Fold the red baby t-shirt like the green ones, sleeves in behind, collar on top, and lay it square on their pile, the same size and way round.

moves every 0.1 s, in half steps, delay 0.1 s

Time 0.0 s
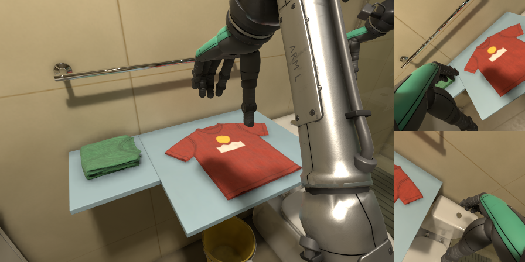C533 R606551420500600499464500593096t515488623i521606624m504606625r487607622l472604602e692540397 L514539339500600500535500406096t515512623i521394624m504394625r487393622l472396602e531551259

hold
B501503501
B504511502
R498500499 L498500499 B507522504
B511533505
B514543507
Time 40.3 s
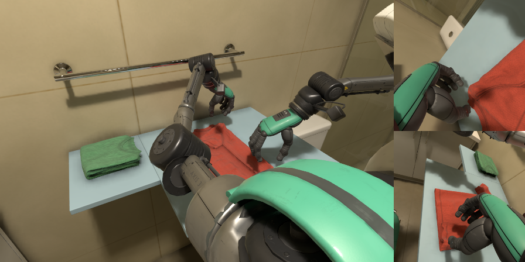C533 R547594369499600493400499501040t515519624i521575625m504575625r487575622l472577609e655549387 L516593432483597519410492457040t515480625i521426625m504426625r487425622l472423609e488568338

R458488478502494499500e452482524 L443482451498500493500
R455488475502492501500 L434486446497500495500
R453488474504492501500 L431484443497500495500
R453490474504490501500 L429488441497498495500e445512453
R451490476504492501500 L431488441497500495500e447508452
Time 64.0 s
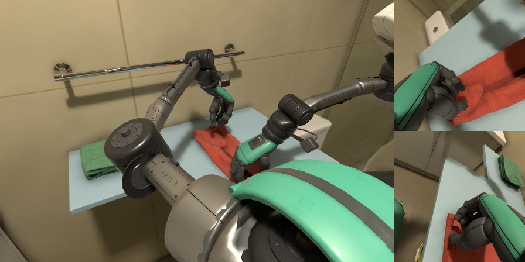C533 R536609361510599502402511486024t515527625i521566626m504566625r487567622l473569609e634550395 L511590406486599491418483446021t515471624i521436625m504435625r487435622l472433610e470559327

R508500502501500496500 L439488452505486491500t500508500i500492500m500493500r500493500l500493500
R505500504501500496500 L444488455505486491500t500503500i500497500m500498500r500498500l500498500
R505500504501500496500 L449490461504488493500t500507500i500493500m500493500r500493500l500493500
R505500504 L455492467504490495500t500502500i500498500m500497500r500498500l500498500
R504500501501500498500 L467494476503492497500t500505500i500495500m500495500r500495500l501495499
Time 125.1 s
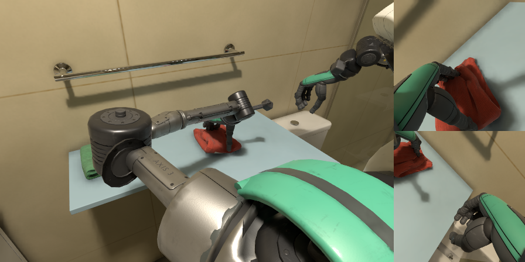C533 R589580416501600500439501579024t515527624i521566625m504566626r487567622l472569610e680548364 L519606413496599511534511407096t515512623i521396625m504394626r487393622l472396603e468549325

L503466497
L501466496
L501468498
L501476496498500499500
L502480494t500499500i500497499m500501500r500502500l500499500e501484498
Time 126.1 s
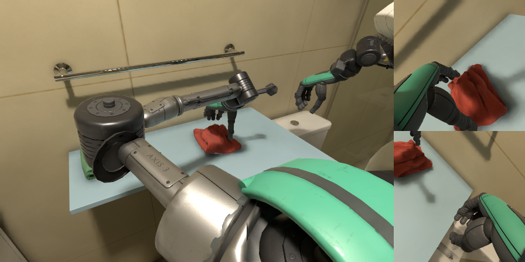C533 R589580416501600500439501579024t515527624i521566625m504566626r487567622l472569610e680548363 L519594409497599510532510406096t515508624i521398626m504396625r488397622l472399604e465544322

L497486472498506501500t500496500i500504500m500507500r500505500l500504502
L497486472498506501500i500504500m500505500r500505500l500504502
L496488470498506499500t500496500i500506500m500506500r500505500
L496488470498506499500t500493500i500504500m500505500r500505500l500503501
L496490470498506499500t499505499i500505500m500507500r500505500l500504502
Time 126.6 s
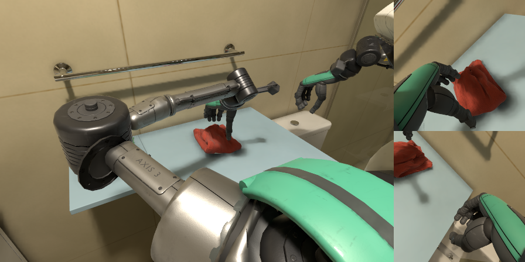C533 R589580416501600500439501579024t515527624i521566625m504566626r487567622l472569610e680548363 L518591402497600508527509404082t516501626i521406626m504404625r488404622l473404607e461543317

L496490470498506499500t499509499r500505500l500503501
L496490470498506499500i500505500m500507500r500505500l500505502
L497492472r500505500l500507501e486490477
L498494477500504500500i500505500m500505500r500505500l500508501
L497494481500504500500m500505500r500505500l500505500
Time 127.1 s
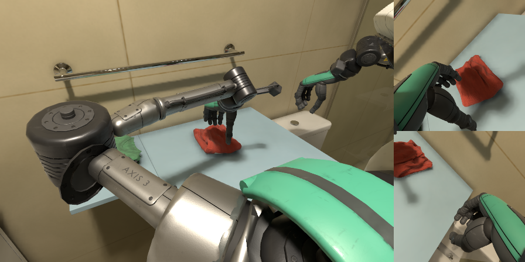C533 R589580416501600500439501579024t515527624i521566625m504566626r487567622l472569610e680548363 L518588394498600508522508403080t515508624i521412626m504413625r488413622l473414609e458541311

L497494482498504499500i500503500m500505500r500505500l500503500
L497496487i500503500m500505500r500505500
L498498491i500503500
L501498496500502500500i500504500
Lt500493502i500501500m500501500
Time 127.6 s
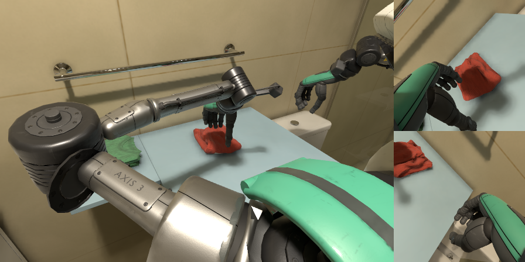C533 R589580416501600500439501579024t515527624i521566625m504566626r487567622l472569610e680548363 L517587391498600507520507402075t515508624i521417626m504420626r488419622l473417609e456541309

L500500500t501477503i500508499m500505499
Lt500494500i500501500m499500500
Lt500495499m500499500
Lt500500498
Lt500493499i500499500
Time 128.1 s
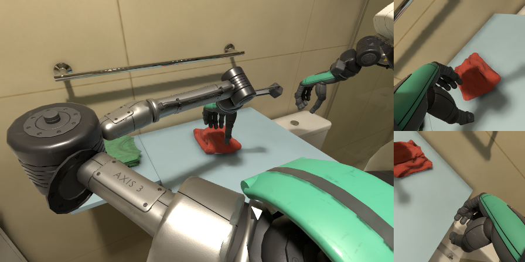C533 R589580416501600500439501579024t515527624i521566625m504566626r487567622l472569610e680548363 L517587391498600507520507402061t515496625i521420626m504420625r488419622l473417609e456541309

Lt500491500
Lt501484499i500509499m500504499
Lt500498500i500501500m500501500
L501502502501500498500t500499500i500501500
L501504502503500497500t499502500m500500501r500502500l500502500
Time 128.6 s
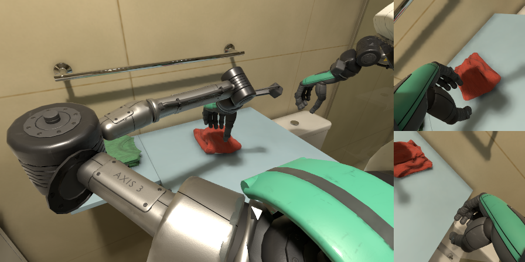C533 R589580416501600500439501579024t515527624i521566625m504566626r487567622l472569610e680548363 L517587391498600507520507402047t516484624i521423625m504422625r488419622l473417609e456541309

L503508505505502495500
L504510507507504491500t500497500i500502500m500503500r500503500l500502500
L505514512508504488500t500496500i500503500m500501500r500503500l500503500
L504518514510504488500t501488498i500507499m500503499r500505500l500505500
L507522512510506486500t500499500i500501500m500501500l500504500
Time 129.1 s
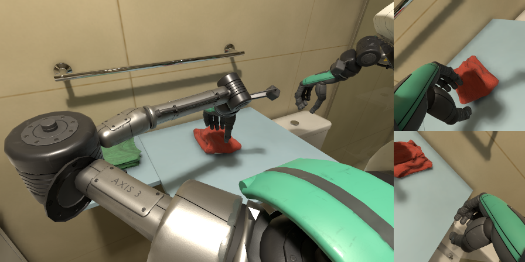C533 R589580416501600500439501579024t515527624i521566625m504566626r487567622l472569610e680548363 L519591394507599513518512402041t515480624i521426625m504423625r488424622l473422609e455545307

L507522512510506486500t500490498i500506499m500505499r500504500l500504500
L506522514512506487500t499501501i500501500m500502500l500502500
L504524514510506488500t500497500i500503500r500503500l500504500
L503524511510504488500t501486497i500508499m500504499
L503522511507504490500t500501500i500499500m500501500r500503500
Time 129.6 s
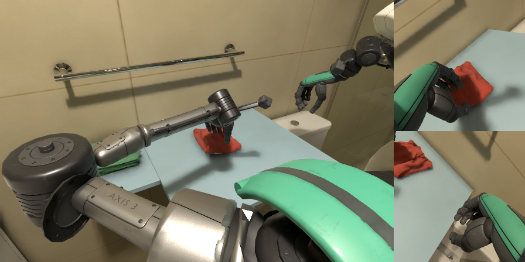C533 R589580416501600500439501579024t515527624i521566625m504566626r487567622l472569610e680548363 L520596397518596520515518403033t515475624i521429625m504427625r488428622l473427609e453552304

L502522507506504493500t500495499i500503500m500502500
L500520506504502495500t499508502i500497501m500502501
L501520504e500506500
L499520504
L499522502
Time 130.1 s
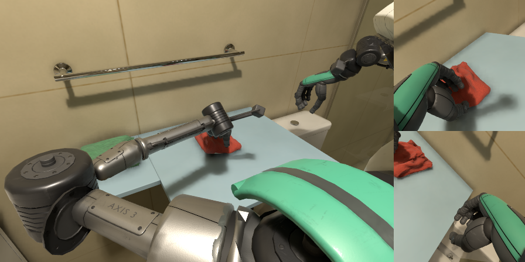C533 R589580416501600500439501579024t515527624i521566625m504566626r487567622l472569610e680548363 L521602399523594523514520403029t515475624i521431625m504431625r488431622l473428609e453555303

L499524502
L499522502
L499520502
L500520500
L500516500
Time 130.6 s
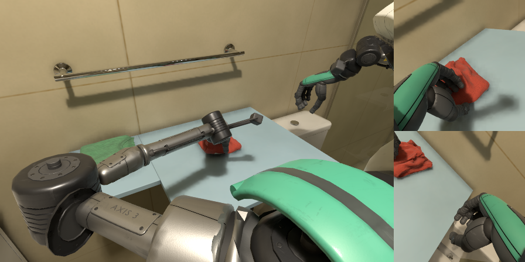C533 R589580416501600500439501579024t515527624i521566625m504566626r487567622l472569610e680548363 L521608399523595523514520403030t515476624i521431625m504431625r488431622l473428609e453558304

L500512500
L500508500
hold
Lr500499500
L500500500
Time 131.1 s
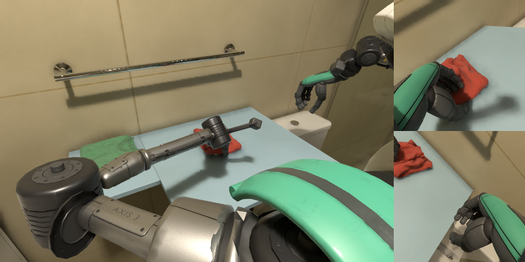C533 R589580416501600500439501579024t515527624i521566625m504566626r487567622l472569610e680548363 L521610400523595523514521403030t515476624i521431625m504431625r487430621l473428609e454559304

Lr499499500
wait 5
L500502500
L499504502r501500500
L501506502
hold
L500504500
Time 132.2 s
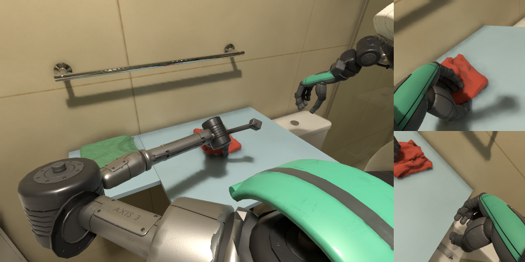C533 R589580416501600500439501579024t515527624i521566625m504566626r487567622l472569610e680548363 L521611400523595523514521403030t515476624i521431625m504431625r488430621l473428609e454560304

L500504500
hold
L502504501m499499500
Lr499499501
L502506501
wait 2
Lt500497500i500503500m500502500r500502500l500503500
L499506502t501493499i500504499r500506500l500506500
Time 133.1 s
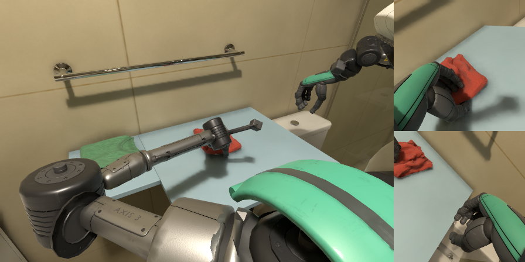C533 R589580416501600500439501579024t515527624i521566625m504566626r487567622l472569610e680548363 L521611400522594524514521403028t515474624i521432626m503431625r487431622l472429609e454560304

L499506504t501486497i500507498m501504499l500506500
Lt502479494i500511497m501506498r500506500l500505500
L499506502t502479492i500512497m501506498l500503500
Lm500505499r501503499l500503500
L499508502t501489496i499508498m500505499r501504499l500503500
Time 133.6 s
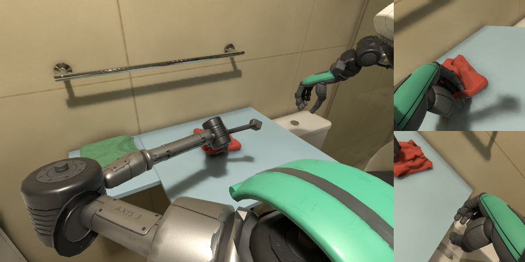C533 R589580416501600500439501579024t515527624i521566625m504566626r487567622l472569610e680548363 L521611401522594524514521403003t517457620i521440624m505437623r487436621l472436609e454560305

hold
L500506500t501490496i499509497m500504499r500502500l500503500
L500506500t501489496i500510497m500505499l500503500
L499506502
Lt501488495i500511497
L501508502t501487495m500505499l500502500
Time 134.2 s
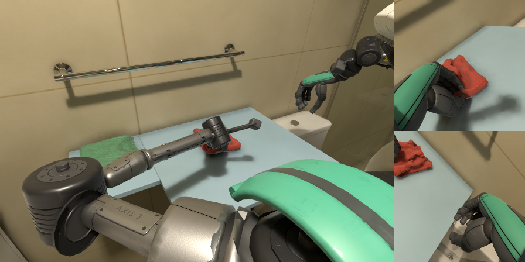C533 R589580416501600500439501579024t515527624i521566625m504566626r487567622l472569610e680548363 L521611402522594524514521403001t516456621i521441625m504440624r488438621l472440609e454560305

Li499512496r500501500
L500506500m500505498l500502500
L500506500t501486494i499513496m500506498l500502500
hold
L499508502
Lt501484493i499513495m500506498l500501500
L500506500
Ll500501500
L500508500m501506498
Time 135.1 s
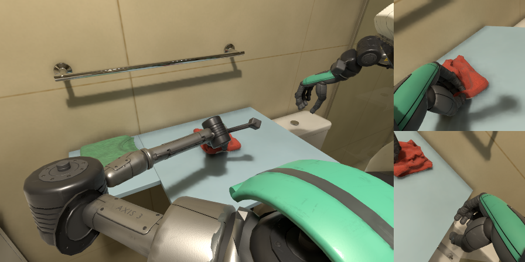C533 R589580416501600500439501579024t515527624i521566625m504566626r487567622l472569610e680548363 L521611402522594524514521403000t516456621i521441625m504442625r488439620l472444609e454560305

hold
Li500514495
L500506500
hold
Ll500501500
Lt501483493m500507498
L500508500
hold
Lt501483492i498515494m500507497l500501500
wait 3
L499500502
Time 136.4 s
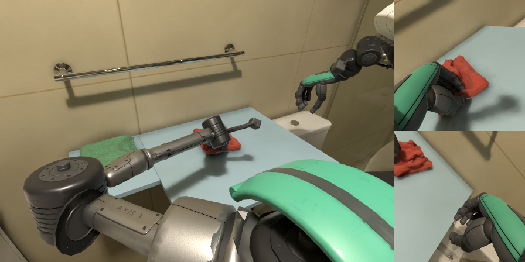C533 R589580416501600500439501579024t515527624i521566625m504566626r487567622l472569610e680548363 L521611402522594524514521403000t517456622i521441626m504442625r488439620l472446609e454560305

L499498502
L499494502496500499500
L499486504496500499500
L498476506494500498500r500501500
L498472506494498498500
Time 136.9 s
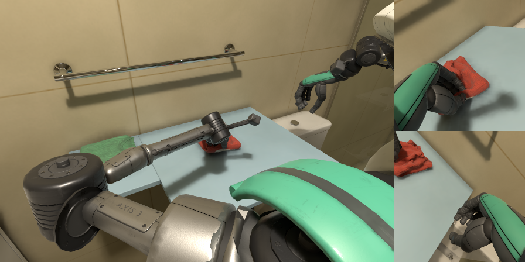C533 R589580416501600500439501579024t515527624i521566625m504566626r487567622l472569610e680548363 L520607403523595521514518403000t516456622i521441626m504442625r488440620l472446609e455558306

L498470506
L499470504496500499500
L497472503494500498500
L497476503
L499482502
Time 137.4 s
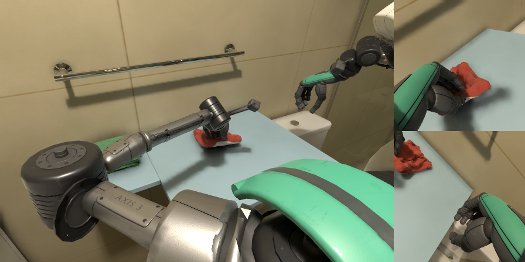C533 R589580416501600500439501579024t515527624i521566625m504566626r487567622l472569610e680548363 L520601404524595517515514402000t516456622i521441626m504442625r488440620l472446609e455554307

L499488502498500499500
hold
hold
hold
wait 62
L500494500
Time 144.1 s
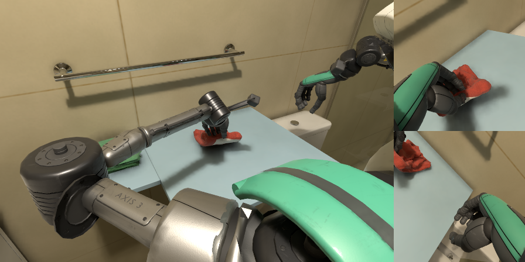C533 R589580416501600500439501579024t515527624i521566625m504566626r487567622l472569610e680548363 L520599404524596517515513402000t516456622i521441626m504442625r488440620l472446609e455553308

L499490502498500501500
L496480505
L496474507496500501500e504480507
L496466507496498499500e504476507
L498462508496498499500
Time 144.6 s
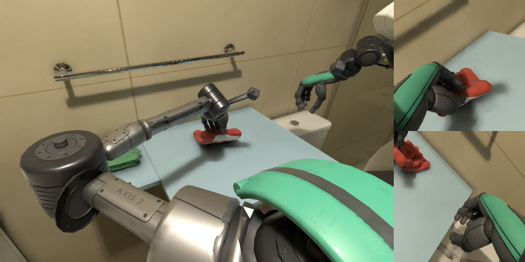C533 R589580416501600500439501579024t515527624i521566625m504566626r487567622l472569610e680548363 L519594405524596514516511402000t516456622i521441626m504442625r488440620l472446609e456550309

L496462507496500499500
L495460509496500501500
L493460509496500501500
L495462509496500499500
L495464509496500499500
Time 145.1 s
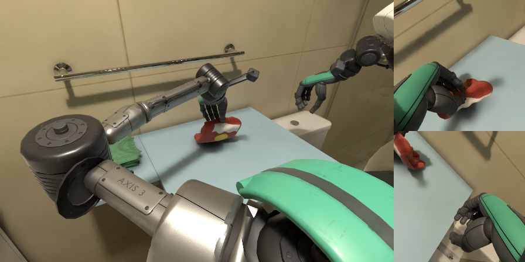C533 R589580416501600500439501579024t515527624i521566625m504566626r487567622l472569610e680548363 L518584407524596511516507402000t516456622i521441626m504442625r488440620l472446609e457546311

L494466507498498499500
L493464504498496499500
L491464504498494499500
L489462503498492501500e504476501
L487464503498490501500e504478501
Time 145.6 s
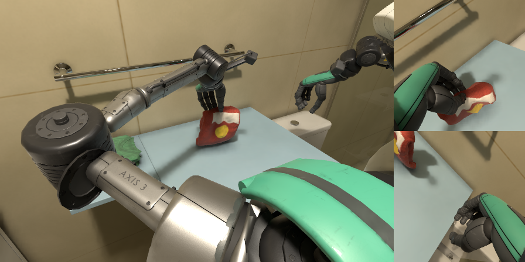C533 R589580416501600500439501579024t515527624i521566625m504566626r487567622l472569610e680548363 L516575409524597510520505402000t516456622i521441626m504442625r488440620l472446609e458541312

L487466501498490499500e504482501
L485470502498488499500e504484501
L485474502498488499500
L484480500498486499500
L482484499498484499500
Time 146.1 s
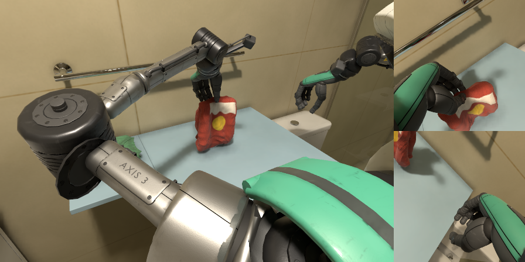C533 R589580416501600500439501579024t515527624i521566625m504566626r487567622l472569610e680548363 L512568409523597511530503405000t516456622i521441626m504442625r488440620l472446609e459538312

L480486498500482500500
L478488498501480498500t502483492
L474490497499476498500
L470490496499472498500
L469492493499470498500
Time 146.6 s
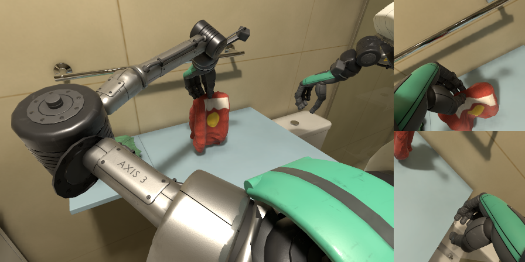C533 R589580416501600500439501579024t515527624i521566625m504566626r487567622l472569610e680548363 L506565409522596514548502413000t516456622i521441626m504442625r488440620l472446609e459536311

L467492493501468498500
L467492493501466498500e500484494
L467492491501466498500
L465494490501464498500
L465494492501466498500
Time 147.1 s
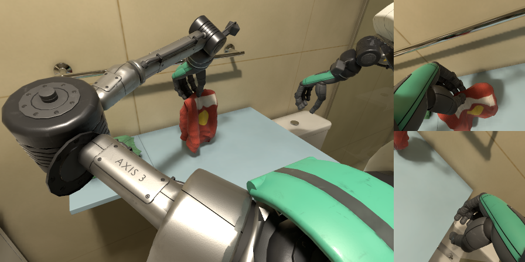C533 R589580416501600500439501579024t515527624i521566625m504566626r487567622l472569610e680548363 L497564407519596521572501431000t515456622i521441626m504442625r488440620l472446609e458533310

L467496493501466498500
L469498493502468499500
L470498496502470499500
L470498496502472499500
L470498496502472501500
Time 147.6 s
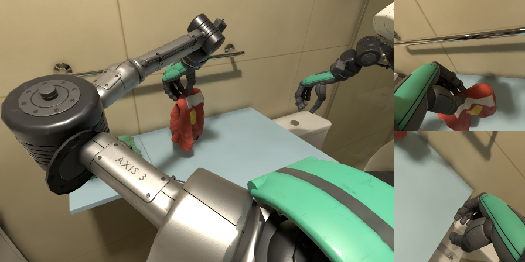C533 R589580416501600500439501579024t515527624i521566625m504566626r487567622l472569610e680548363 L488563406514595528589500454000t515456622i521442626m504442625r488440620l472446609e459533310

L470500496500470500500t503483492
L469500498501470498500e507492506
L467500499502468499500e507490506
L467498499502468501500
L468498497502468501500
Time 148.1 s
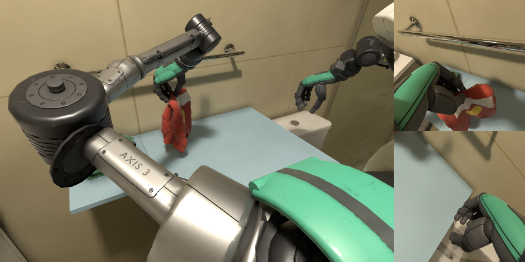C533 R589580416501600500439501579024t515527624i521566625m504566626r487567622l472569610e680548363 L479563406506595532598500480000t515456622i521442625m504442625r488440620l472446609e460531312

L468502497502470501500
L467500499502470501500
L469500500502472501500
L471498498502472501500
L473498499502474501500
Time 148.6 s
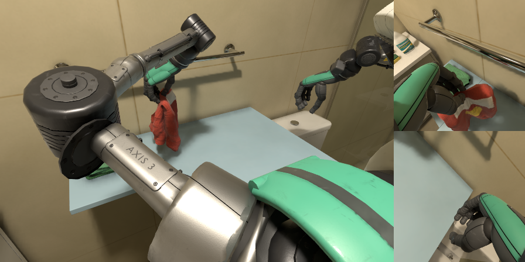C533 R589580416501600500439501579024t515527624i521566625m504566626r487567622l472569610e680548363 L471563405498594534600500506000t514456622i521442625m504442625r488440620l472446609e462531314

L475498499502476501500
L479500500502480501500
L483500501502484501500
L485500500502486501500
L488500499500490500500
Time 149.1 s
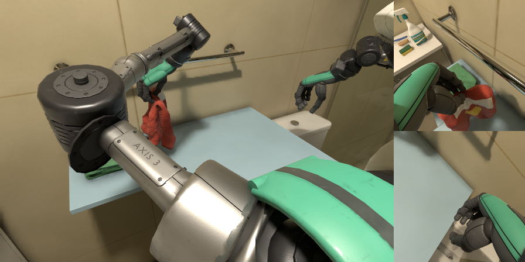C533 R589580416501600500439501579024t515527624i521566625m504566626r487567622l472569610e680548363 L465563406491593535597500524000t514456622i521442625m504442625r488440620l472446609e464532317

L492500498500494500500
hold
L500498500
hold
hold
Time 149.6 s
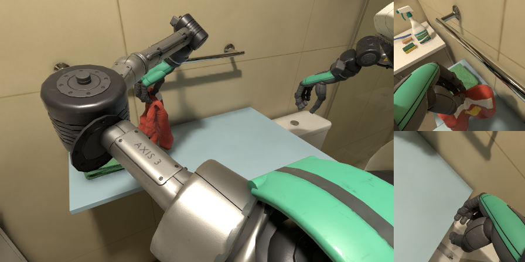C533 R589580416501600500439501579024t515527624i521566625m504566626r487567622l472569610e680548363 L464563406490593534597500526000t514456622i521442625m504442625r488440620l472446609e464532317

hold
hold
hold
hold
hold
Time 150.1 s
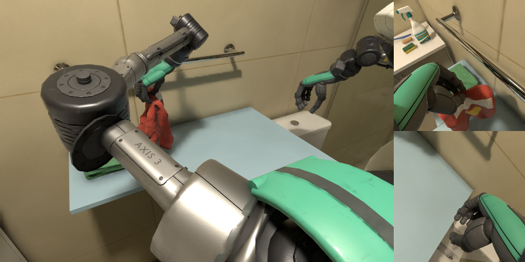C533 R589580416501600500439501579024t515527624i521566625m504566626r487567622l472569610e680548363 L464563406490593534597500526000t514456622i521442625m504442625r488440620l472446609e464532317

hold
hold
hold
hold
hold
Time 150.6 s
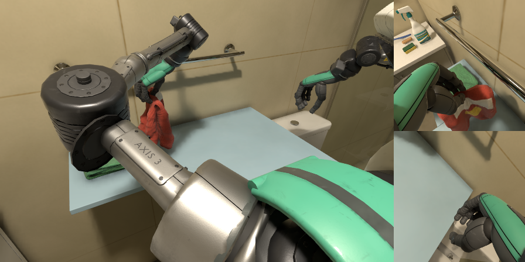C533 R589580416501600500439501579024t515527624i521566625m504566626r487567622l472569610e680548363 L464563406490593534597500526000t514456622i521442625m504442625r488440620l472446609e464532317

hold
hold
hold
hold
hold
hold
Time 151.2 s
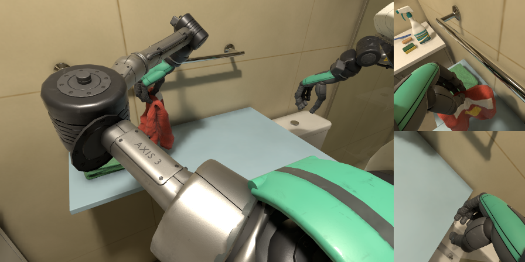C533 R589580416501600500439501579024t515527624i521566625m504566626r487567622l472569610e680548363 L464563406491593534597500526000t514456622i521442625m504442625r488440620l472446609e464532317

hold
hold
hold
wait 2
L498502499500498500500
L494504498
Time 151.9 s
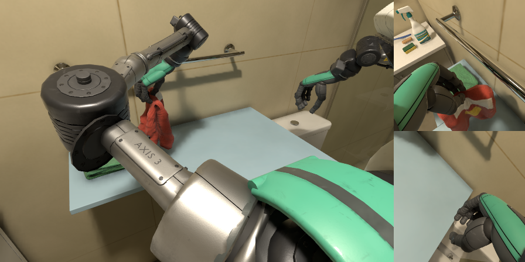C533 R589580416501600500439501579024t515527624i521566625m504566626r487567622l472569610e680548363 L464563405490593534596500526000t514456622i521442625m504442625r488440620l472446609e464532317

L488508499502498501500
L484510498e493500494
L480514497502498501500e492498492
L480514497504496501500
L478514496
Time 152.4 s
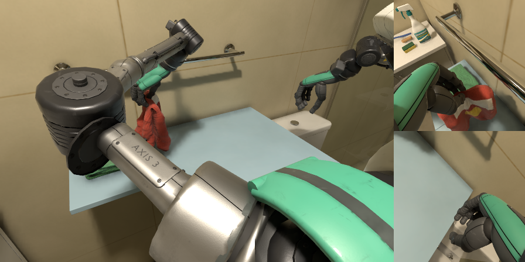C533 R589580416501600500439501579024t515527624i521566625m504566626r487567622l472569610e680548363 L460566405489593536596500528000t514456622i521442625m504442625r488440620l472446609e463532316

L478514496504498501500
L477514494
L477514494502498501500
L477512492502498501500
L477512492502498501500
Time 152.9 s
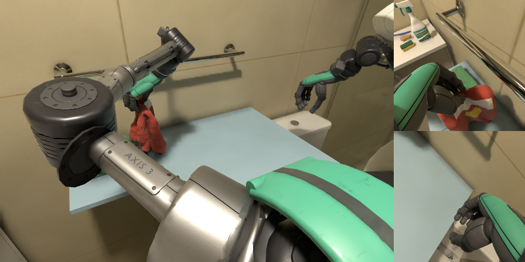C533 R589580416501600500439501579024t515527624i521566625m504566626r487567622l472569610e680548363 L454570404488592538595500530000t514456622i521442625m504442625r488440620l472446609e460535313

L476512491502498501500
L474512491502498501500
L474512489502498501500
L474512489502500501500
L474512489504500501500
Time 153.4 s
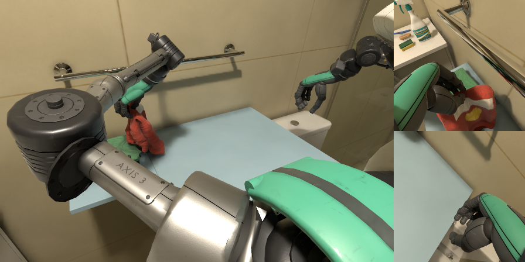C533 R589580416501600500439501579024t515527624i521566625m504566626r487567622l472569610e680548363 L447574401487591539595500531000t514456622i521442625m504442625r488440620l472446609e457537309

L475512487
L475514487
L477514487502500501500
L477516487
L477516487502500499500e491502481
